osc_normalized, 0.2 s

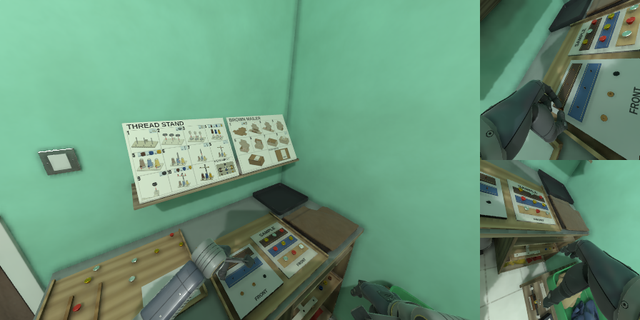R 345 -364 107, 5 -4 -100, 95 -31 6, 96, tips 15 -12 123, 21 106 124, 4 106 125, -13 107 122, -28 104 102. L 542 2 58, 0 1 -100, -98 19 0, 1, tips 18 -34 106, 18 -56 108, 7 -45 63, -10 -42 56, -22 -42 51. Base. Camera 126 -10 635, 94 -10 -34, -10 -99 0

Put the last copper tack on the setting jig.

[0.000, -0.002, -0.001, 0.000, 0.000, 0.000, -1.00, 0.000, 0.000, 0.000, 0.000, 0.000, 0.000, 0.000, 0.000, 0.000, 0.000, 0.000, 0.000, 0.000, 0.000, 0.000, -0.003, -0.298, -0.001, 0.000, 0.001, -0.049, 0.99, 0.000, 0.000, 0.000, 0.000, 0.000, 0.000, 0.000, 0.000, 0.000, 0.000, 0.000, 0.000, 0.000, 0.000, 0.000, 0.000, 0.000, 0.000]
